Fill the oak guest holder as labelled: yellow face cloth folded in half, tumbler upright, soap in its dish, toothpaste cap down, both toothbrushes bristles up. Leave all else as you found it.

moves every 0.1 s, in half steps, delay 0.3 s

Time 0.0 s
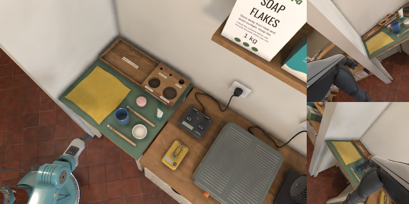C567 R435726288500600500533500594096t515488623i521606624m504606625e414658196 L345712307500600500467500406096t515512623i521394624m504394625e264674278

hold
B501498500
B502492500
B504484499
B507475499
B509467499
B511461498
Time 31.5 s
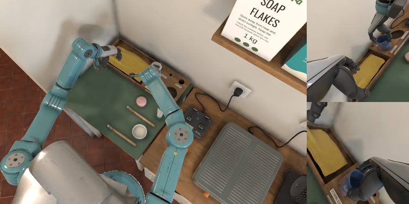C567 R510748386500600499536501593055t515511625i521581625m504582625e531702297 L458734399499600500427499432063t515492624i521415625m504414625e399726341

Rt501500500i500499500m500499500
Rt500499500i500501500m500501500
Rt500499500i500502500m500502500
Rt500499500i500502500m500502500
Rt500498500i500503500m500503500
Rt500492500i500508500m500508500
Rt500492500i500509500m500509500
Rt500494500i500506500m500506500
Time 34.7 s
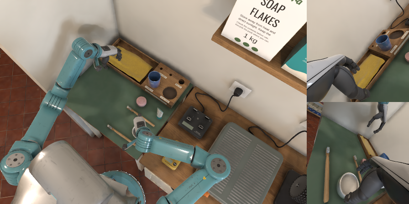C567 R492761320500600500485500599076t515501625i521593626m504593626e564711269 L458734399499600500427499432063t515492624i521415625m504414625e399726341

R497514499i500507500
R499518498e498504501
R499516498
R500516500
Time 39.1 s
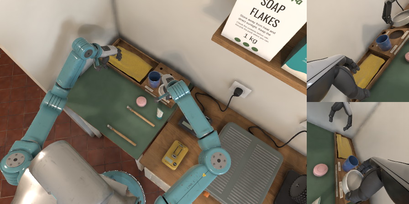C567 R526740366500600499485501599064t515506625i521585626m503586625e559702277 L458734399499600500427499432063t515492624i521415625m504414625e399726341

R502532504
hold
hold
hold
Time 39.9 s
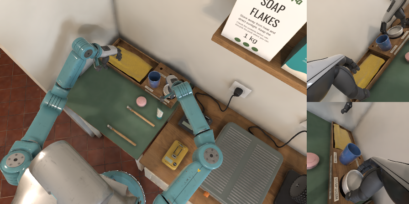C567 R530754371500600500485500599064t515506625i521585626m503586625e557707279 L458734399499600500427499432063t515492624i521415625m504414625e399726341

R497510499
R500508500
R500508500t500536494m502486498
R500508500
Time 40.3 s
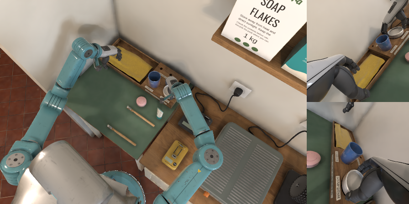C567 R530756371500600501484499599064t515506625i521585626m503586625e557708278 L458734399499600500427499432063t515492624i521415625m504414625e399726341

R500510500
R500510500
R500508500
R500504500t504535494
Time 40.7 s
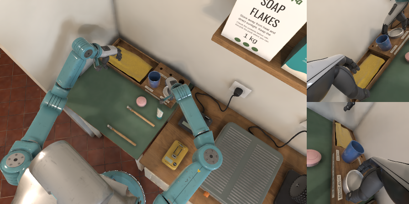C567 R530759371500600501484499599064t513506625i522585626m505587625e557709278 L458734399499600500427499432063t515492624i521415625m504414625e399726341

hold
hold
R500500500
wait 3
R500500500t505536494
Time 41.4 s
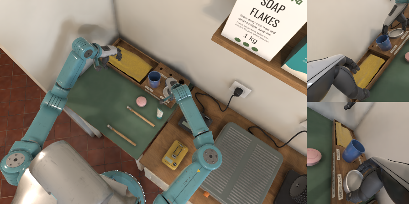C567 R530759371500600501484499599065t513506625i522585626m505586625e557710278 L458734399499600500427499432063t515492624i521415625m504414625e399726341

hold
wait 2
Rt503531496i498480498m500488498
Rt501513500i499492500m500495500
Rt500499500i500501500m500501500
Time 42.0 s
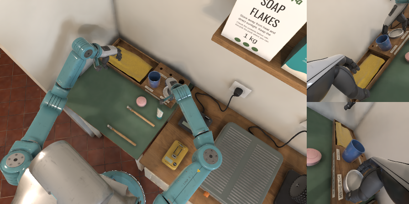C567 R530759371500600501484500599064t515506625i522585626m505586625e557710278 L458734399499600500427499432063t515492624i521415625m504414625e399726341

hold
Rt500499500i500502500m500502500
Rt500499500i500502500m500502500
Rt500496500i500504500m500505500
Rt500491500i500509500m500509500
Rt500493500
Rt500497500
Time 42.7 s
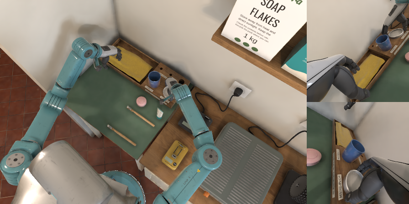C567 R530759371500600501484499599070t515503625i521588626m504589626e557710278 L458734399499600500427499432063t515492624i521415625m504414625e399726341

hold
R500492500
R500480500
R490454498500496500500
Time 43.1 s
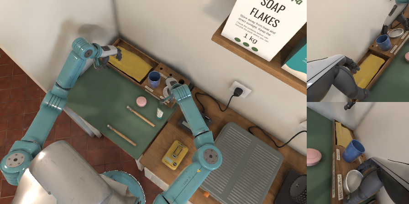C567 R530759371500600501484499599086t515496625i522597626m504597626e557710278 L458734399499600500427499432063t515492624i521415625m504414625e399726341

R481428495500490500500
R468412492500482500500
R454412489500478500500
R433430485498476501500
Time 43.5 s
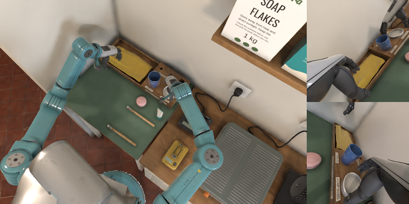C567 R529752371500600501482499598086t515496625i522597626m504597626e557708278 L458734399499600500427499432063t515492624i521415625m504414625e399726341

R415456479498474501500e485474515
R406490477500474500500
R407522476500474500500
R424558480498474501500
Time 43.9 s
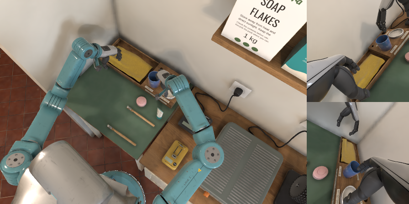C567 R517736368500600501466500594086t515496625i522597626m504598626e556701280 L458734399499600500427499432063t515492624i521415625m504414625e399726341

R443580487498474501500
R459590491498476501500
R471588493500480500500
R482568494501488502500e494532500
